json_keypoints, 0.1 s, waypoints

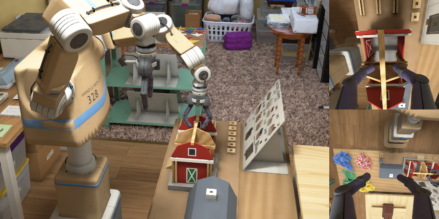R 336 -235 535, 0 0 -100, 0 100 0, 62, tips 0 -40 146, 0 38 146. L 463 157 229, -4 -4 -100, 100 -1 -4, 40, tips 0 28 146, 0 -28 146. Base. Camera 583 -1530 1181, -13 88 -46, 99 14 -1
{"right": {"points": [335.8, -234.9, 655.2, 335.7, -275.6, 535.1, 335.8, -194.0, 535.2], "thumb": [0.0, -40.1, 146.0], "index": [0.0, 38.0, 146.3]}, "left": {"points": [468.7, 160.8, 348.5, 493.3, 156.1, 227.3, 433.4, 157.0, 230.0], "thumb": [0.0, 28.4, 145.6], "index": [0.0, -28.3, 146.1]}, "base": [0.0, 0.0, 0.000]}

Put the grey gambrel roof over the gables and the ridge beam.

{"right": {"points": [335.6, -234.8, 655.1, 335.6, -276.6, 535.1, 335.7, -192.9, 535.2], "thumb": [0.0, -40.4, 146.2], "index": [0.0, 39.7, 146.8]}, "left": {"points": [468.6, 160.9, 349.0, 493.6, 156.2, 227.9, 432.9, 157.1, 230.6], "thumb": [0.0, 29.1, 145.5], "index": [0.0, -27.9, 146.0]}, "base": [0.1, 0.0, 0.001]}
